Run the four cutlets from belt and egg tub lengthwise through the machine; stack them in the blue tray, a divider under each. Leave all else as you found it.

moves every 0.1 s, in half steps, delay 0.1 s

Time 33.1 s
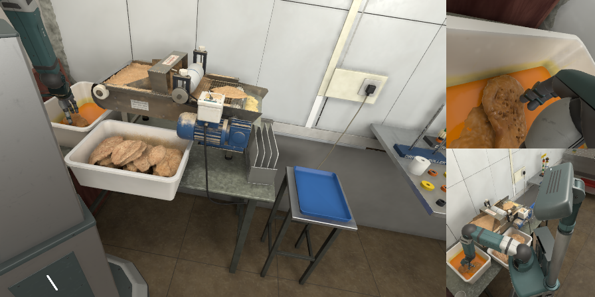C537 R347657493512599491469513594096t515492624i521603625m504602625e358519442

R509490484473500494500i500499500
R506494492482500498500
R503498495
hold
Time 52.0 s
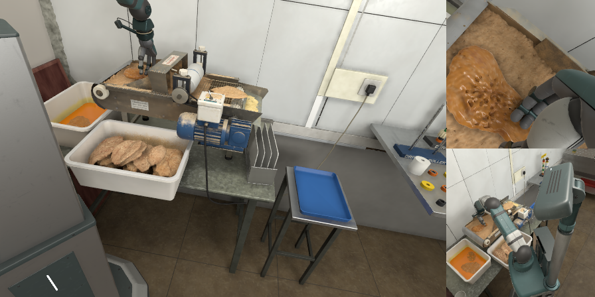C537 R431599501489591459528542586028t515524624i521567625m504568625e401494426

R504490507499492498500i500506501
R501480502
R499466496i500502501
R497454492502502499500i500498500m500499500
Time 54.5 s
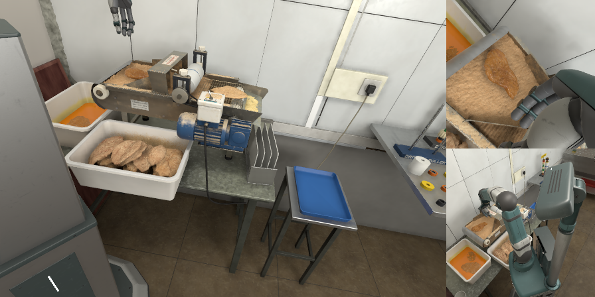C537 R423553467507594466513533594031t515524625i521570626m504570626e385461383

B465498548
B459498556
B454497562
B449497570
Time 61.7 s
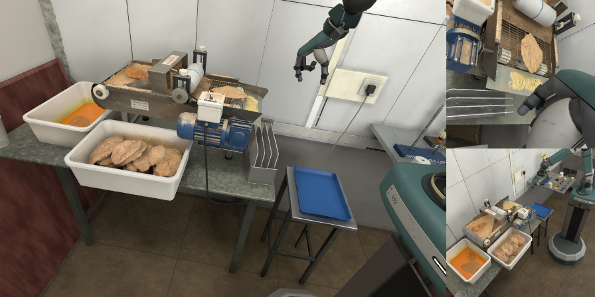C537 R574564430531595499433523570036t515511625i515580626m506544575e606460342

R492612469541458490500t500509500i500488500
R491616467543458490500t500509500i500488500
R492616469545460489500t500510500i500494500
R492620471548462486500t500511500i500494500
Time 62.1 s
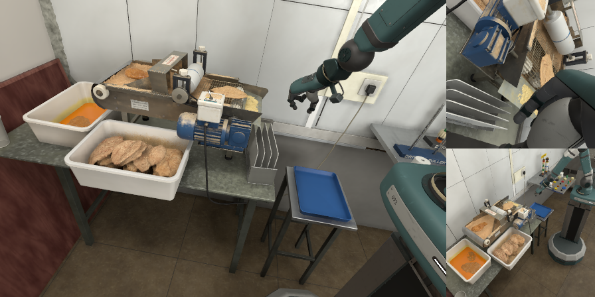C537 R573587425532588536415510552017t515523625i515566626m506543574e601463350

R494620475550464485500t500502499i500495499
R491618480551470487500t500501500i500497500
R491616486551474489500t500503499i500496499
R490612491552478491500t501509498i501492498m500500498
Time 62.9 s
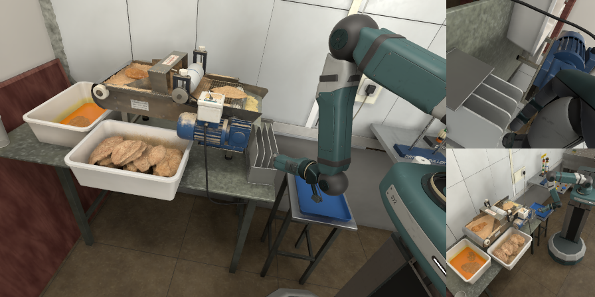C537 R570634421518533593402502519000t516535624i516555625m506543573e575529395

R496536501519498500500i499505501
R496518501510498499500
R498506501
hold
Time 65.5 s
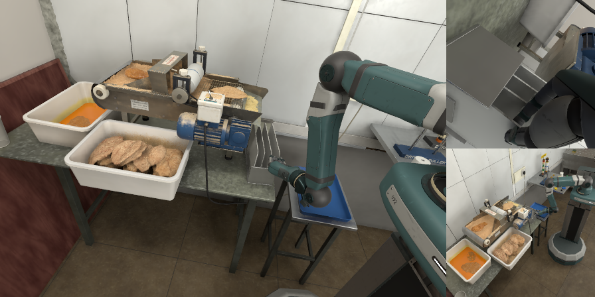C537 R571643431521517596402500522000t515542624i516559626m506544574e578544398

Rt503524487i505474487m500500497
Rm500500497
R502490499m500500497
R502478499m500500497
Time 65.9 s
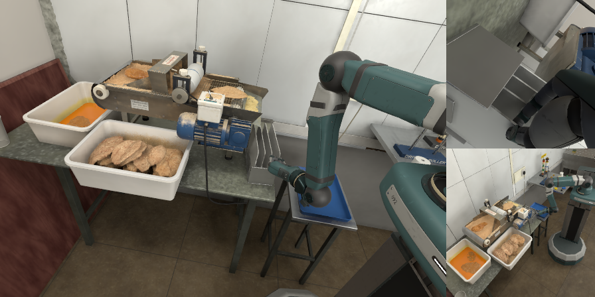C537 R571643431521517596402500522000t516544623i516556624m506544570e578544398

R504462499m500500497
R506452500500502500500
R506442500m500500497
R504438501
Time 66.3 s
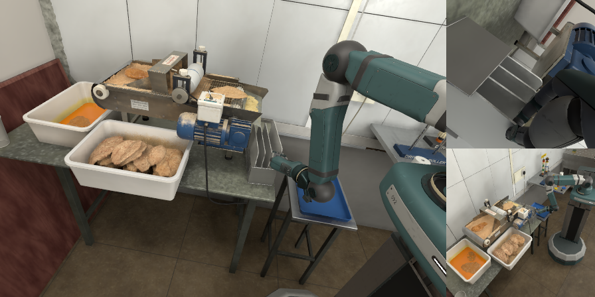C537 R571636431522518596402500522000t516544623i517556624m506544567e578537398

R504430501m500500497
R504420501
R508416499
R512416498501502496500
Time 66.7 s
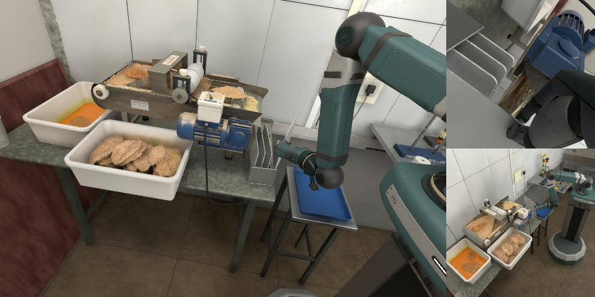C537 R572620431522518596403500522000t516545622i517556625m506544564e579521396

R536442494499504484500t503522489i505474487m500501499
R567478486495508468500
R593510481493510454500
R607530479490510444500
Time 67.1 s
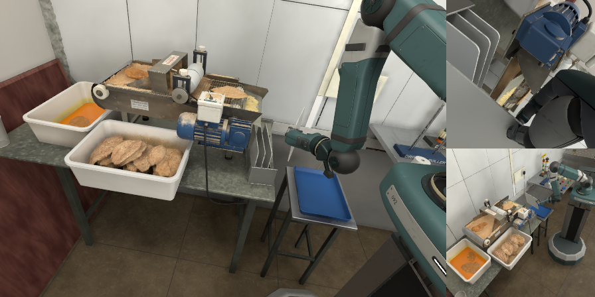C537 R580608429527517595404513525000t516545622i516556625m506545563e585505392

R604552482488506441500
R592574486488500439500
R574594494490494438500
R561608498491488437500
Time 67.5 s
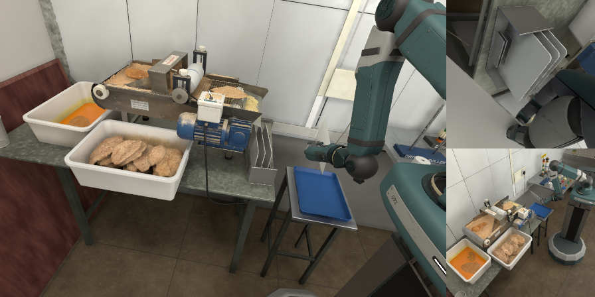C537 R601619425537510592420554526000t516545622i516556625m506545563e597510398

R552614499490484438500
R549614500488480439500
R547614501486478441500
R544614500486478446500
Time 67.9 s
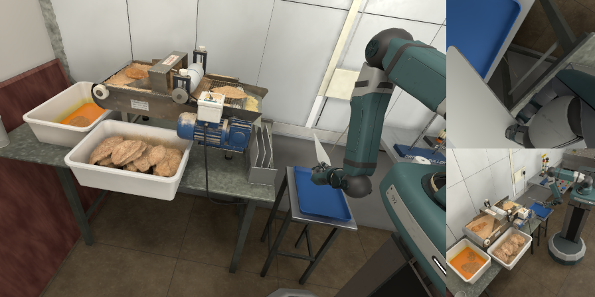C537 R612642425528501596450586513000t517544623i516556625m506545563e606532405

R542606494483482455500
R540594487480488467500
R532580483473494482500
R525570481466500493500t500523488i505475487
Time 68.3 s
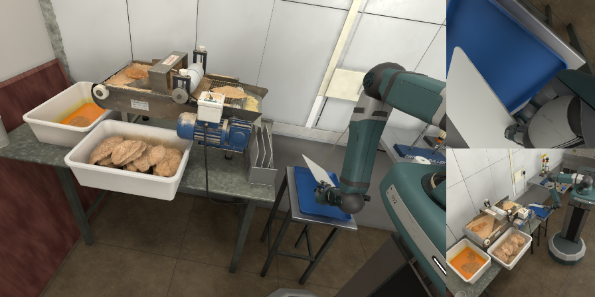C537 R620666424515505599481598497000t518544623i516556624m506545563e615551405

R516554486461502498500
R509542495458500500500
R504534501458500501500
R501530504460500501500
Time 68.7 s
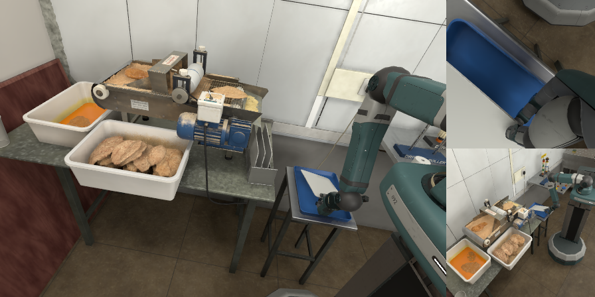C537 R624680421515532594485594470000t516545623i516556624m506545563e618550405

R501524502466498501500
R501516502477500501500
R501508502487500500500
hold
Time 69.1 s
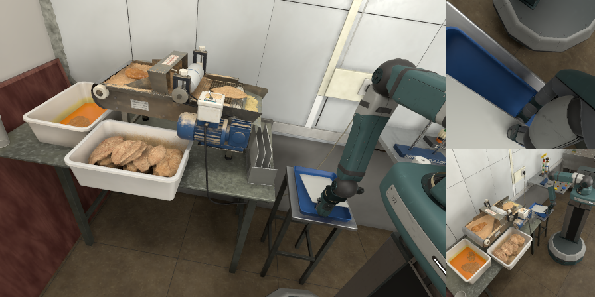C537 R624686421514553584484585449000t515546622i516556625m506545563e618546406

R500500500498500501500t502520490i505473486
hold
R498500501t502518491i504475488
R494500502492498501500t501509497i502488496
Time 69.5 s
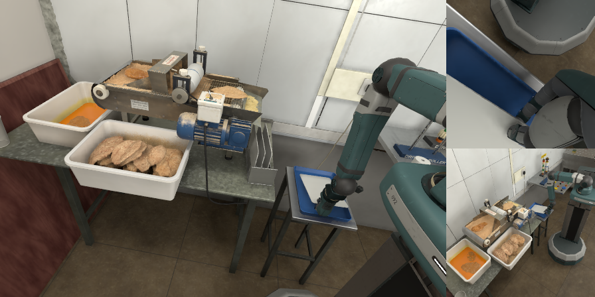C537 R624686421514555582484583447000t515546622i517557625m506545563e618546406

R489500504477496501500t500499500i499500500
R485500505469496502500t500497500i499502499
R485502505466496501500t499495500i499504499
R484504508466496501500t500482501i500512499m500500502
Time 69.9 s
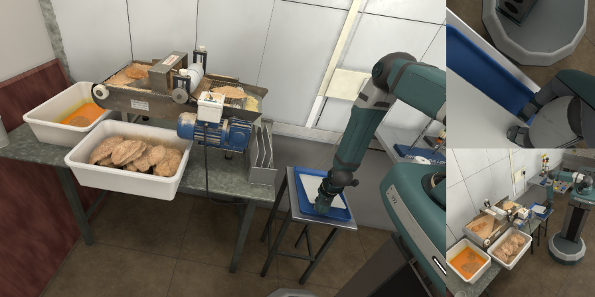C537 R622687422512568572485573434000t515544622i516560625m506545563e617542406

R484504508466494501500t500467501i500525499m500499507
R487504506468496500500t500474501i500526499m500499505
R496506506468498500500t500486501i500520499m500500506
R499506504477500499500i500511499m500500506
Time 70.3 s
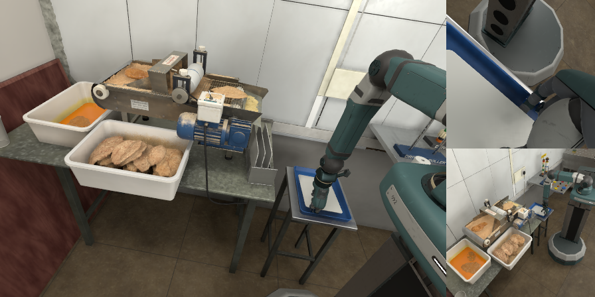C537 R619689422510583554487555418034t515516624i516585624m506544568e614541406

R500506500
R501506497i499501500
R501506497500500500500i499498501
R500504500i499497501
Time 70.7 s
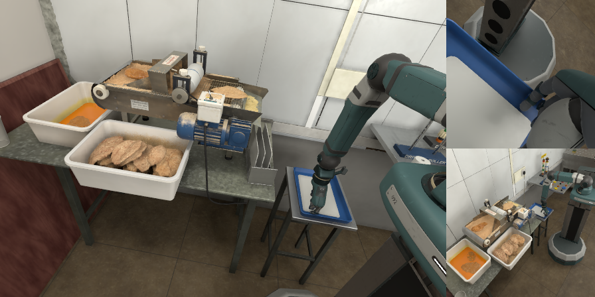C537 R619690422510587548487549414038t515514624i515590624m506544574e614543406

R499500503i500497501
R500490506502502499500i500494501
R500478506502504499500i500492501
R501460508502508499500
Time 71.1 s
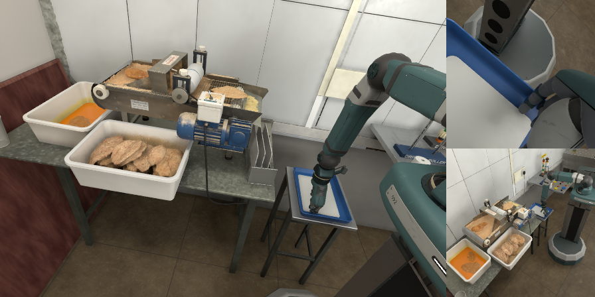C537 R619689423510587548486549414035t515514624i515585625m506544574e614543406

R499444511504512499500i500496500
R498436513504514499500
R498436513504516499500
R500434513506526498500
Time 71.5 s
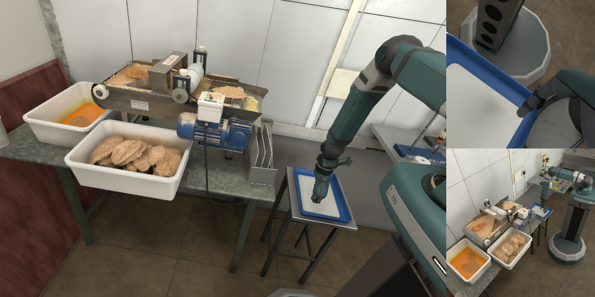C537 R619677426516586549479551417032t515515624i515579626m506544574e613533405

R499434511508538497500
R497436510509552497500
R497440510511564496500
R498446507512570498500
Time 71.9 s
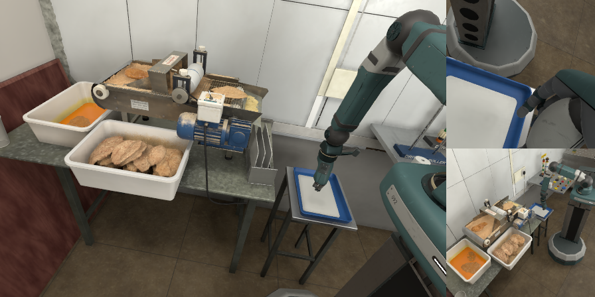C537 R619662428534582547456557431032t515515624i515579626m506544574e612519403

R498452507513572500500
R500454506513574502500
R500456506514572504500
R502458506513572506500
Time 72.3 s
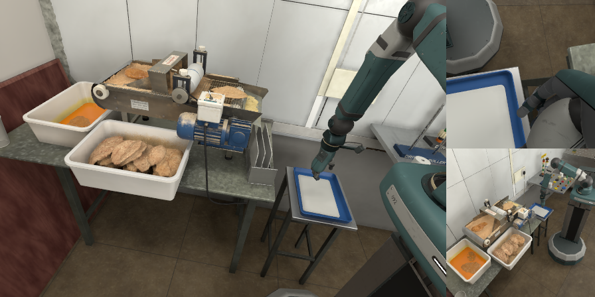C537 R620651429554578530427562470032t515515624i515579626m506544574e611509399

R502458506511572507500
R502458506511572509500
R502458506512572511500
R504458505512570511500
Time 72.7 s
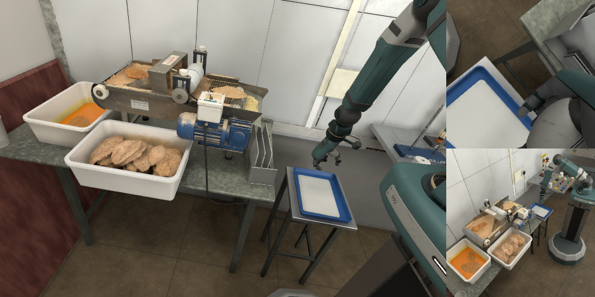C537 R620642429560580506421558518032t515515624i515579626m506544574e613501395

R506458506513570513500
R506464504510562511500
R503470503508552510500
R503478503507538508500
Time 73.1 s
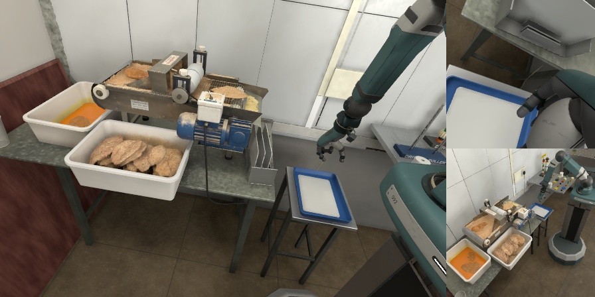C537 R621634429550585485435548558032t515515624i515579626m506544574e615493391

R503486503504524505500
R503494501501512502500
hold
hold
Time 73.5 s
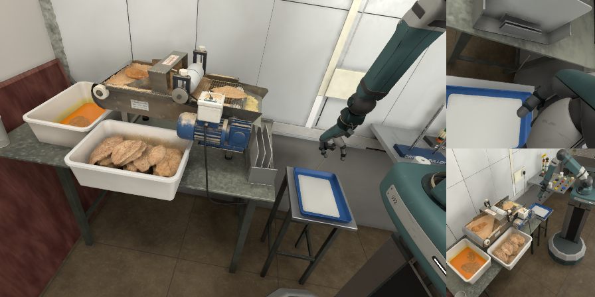C537 R621632430544588480443544569032t515515624i515579626m506544574e616491389

R496488499502498499500t500491500i500508500
R489474499504498501500t500479500i500520500
R479452501506496500500t500479500i500521500
R469428502508494499500t500484499
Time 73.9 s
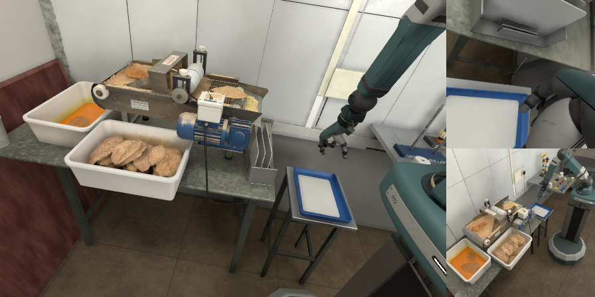C537 R620628430544588482443543570053t515501625i515594626m506544574e615488387

R457406504511492501500i501506498
R448392507513490502500t500497499
R437390513513488502500
R426394519514488504500i500504499
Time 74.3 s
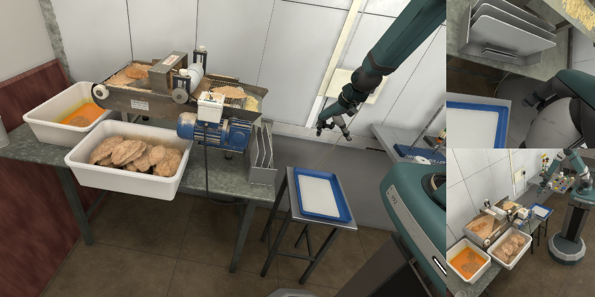C537 R610607431544589493437536569067t515490624i516600626m506544574e611475374

R413406525515488506500
R403420533515486506500
R395434540515486508500
R388446544513488508500
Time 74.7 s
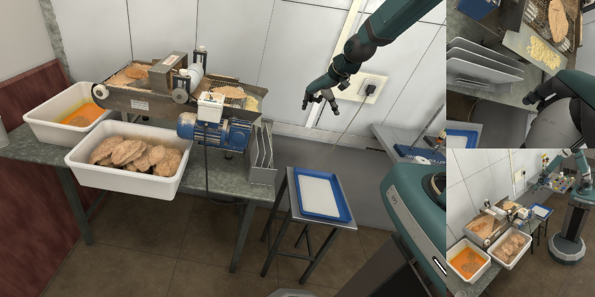C537 R591587438541591508429526566069t515490623i516604624m506544574e606467360

R383458548513488508500
R382468550512488511500
R382472550512490511500
R386472549512492511500
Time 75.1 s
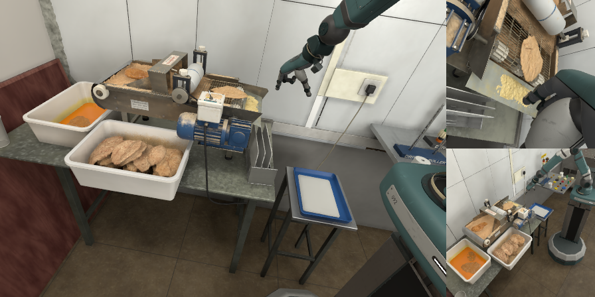C537 R566578449533592519422515561069t515490623i516604624m506544574e599468360

R400476542510492511500
R419482534510494509500
R443488524506496506500
R464492512504498505500
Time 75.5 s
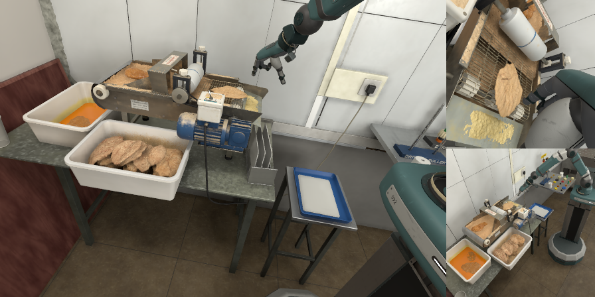C537 R547573458526593527419506558069t515490623i516604624m506544574e592472364

R482498504
R494500500
hold
R500500500
hold
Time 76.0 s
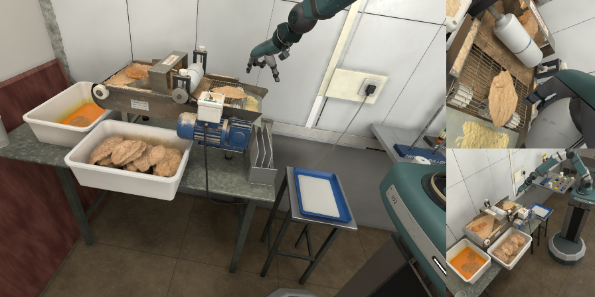C537 R543573460524593528418504558069t515490623i516604624m506544574e590473365

Ri501500500m500499505
Rt500499500i503501500m499503521
Ri504502500m498524543
Rt500498500i504503500m498549544
Rm499557528
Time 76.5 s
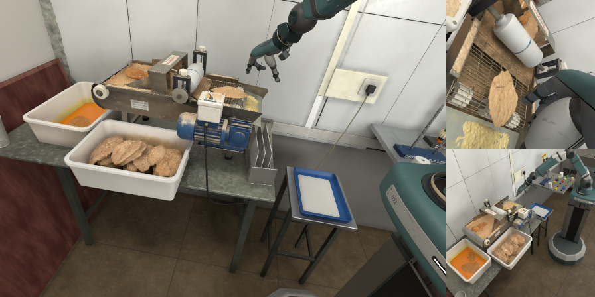C537 R543573460524593528418504558076t515489623i519604625m504554608e590473365

Rm500540509
Ri501501500m500520500
hold
hold
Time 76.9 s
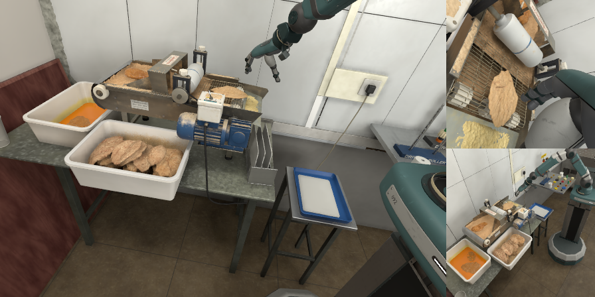C537 R543573460524593528418504558096t515488623i521606624m504605625e590473365

hold
R496506508503500501500t500503501i500498501m500497500
R493516517505500503500t500507502m500498500
R486530534508500504500t500511503i500496502m500497501
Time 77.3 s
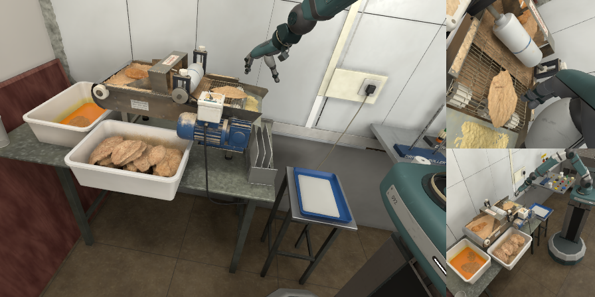C537 R543574461524593530418503558096t515489623i521605625m504605625e590474366

R479544549513500506500t500501500i500498500m500498500
R471556565516500509500m500499500
R467564572518502511500
R466568575520500510500
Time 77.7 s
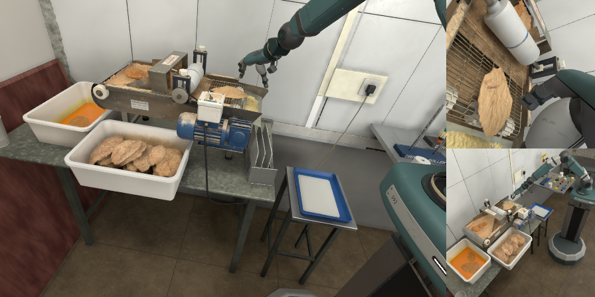C537 R538584473519591538419493558093t515493624i521599626m504603625e586482374

R469566570520500510500
R476562553518500511500
R484554535518500509500
R493544517515500506500
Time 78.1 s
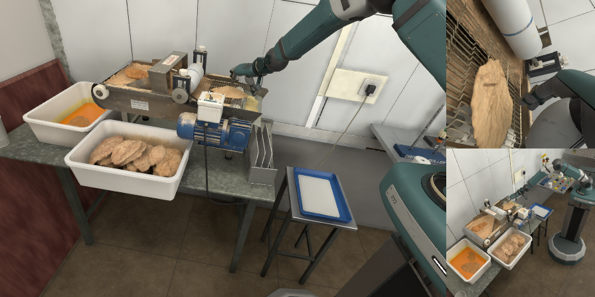C537 R531598486514586549420480557094t515491624i521598626m504603625e581498386

R497536505510500505500
R498528501508500506500
R499522498508500504500
R499512498
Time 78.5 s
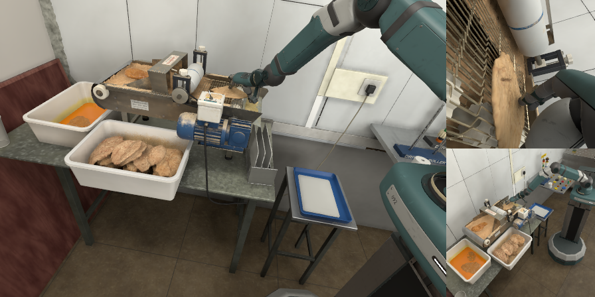C537 R531605488510582556421473555094t515491624i521598626m504603625e579505389

Ri501505498
Ri501505498
Ri502506498
R500504500t500507501i501500499m500494500
R497506503500500500500t500514500i501492499m500488500
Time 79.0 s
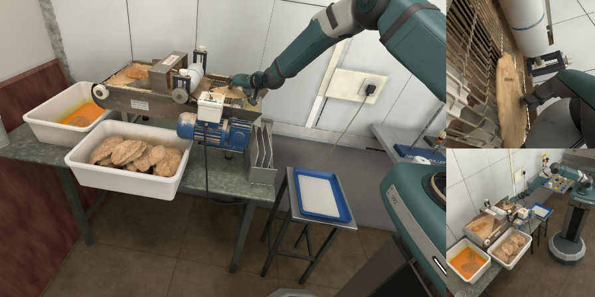C537 R531605488510582557421471554095t515491624i520600626m504603625e579506390

R496508506503500501500t500513500m500488500
R496508506504498501500t500511500i501492499m500488500
R495506504504498501500t500512500i501489500m500488500
R495504504503500501500t500506500i501485501m500489500
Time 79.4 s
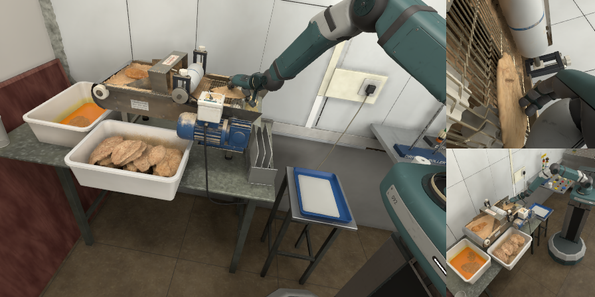C537 R530606489509580559421469553072t515506624i520595625m504589625e578508390

R497504503502500499500t500504500i501486501m500495500
R497502503494500496500t500503500i501500500m500497500
R497500503487500494500
R497498503485500492500
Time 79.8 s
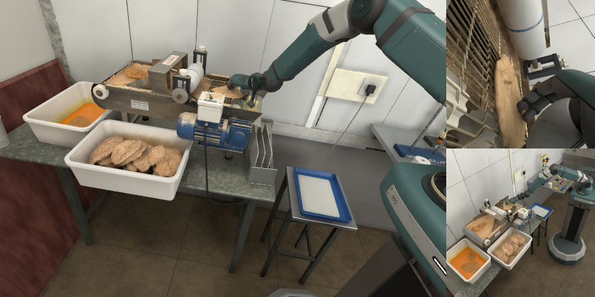C537 R528605490508580560421468553058t515511624i520588625m504580625e578508390

R495496504484498491500t500501500i501497501
R493496504487498492500t500508499i501492500m500497499
R493496504489500493500t501514498i501489500m500495499
R495498504490500495500t501516498i501489500m500494499
